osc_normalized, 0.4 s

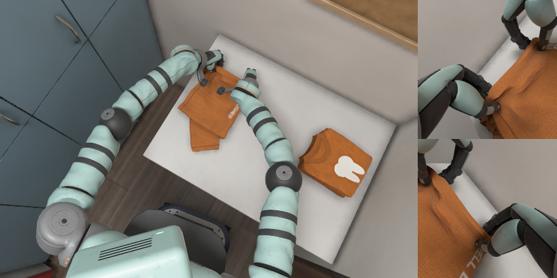R 693 -21 33, 5 2 -100, 100 -2 5, 8, tips 13 29 104, 17 49 105, 4 50 105. L 713 98 34, 3 -14 -99, -91 42 -9, 11, tips 13 -26 104, 19 -50 106, 3 -50 106. Base. Camera 212 -65 1146, 22 8 -97, 36 -93 0

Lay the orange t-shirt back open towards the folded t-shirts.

[0.033, -0.002, 0.000, -0.011, -0.076, -0.001, 0.34, 0.001, -0.003, -0.002, 0.000, 0.004, -0.001, 0.001, 0.015, -0.002, 0.027, -0.010, 0.000, -0.004, -0.079, 0.013, 0.34, 0.003, 0.006, -0.005, -0.008, -0.009, -0.001, -0.001, -0.019, -0.006, 0.000, 0.000, 0.000]
